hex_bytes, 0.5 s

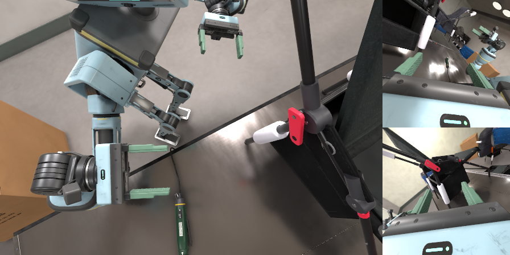R -108 412 74, 99 11 4, 1 31 -95, 72. L 27 545 456, 3 7 -100, -93 -36 -5, 110. Camera 834, -12 93 36, 99 13 0

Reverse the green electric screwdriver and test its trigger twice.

4FA99982944164C9D05878008008017FF800800000
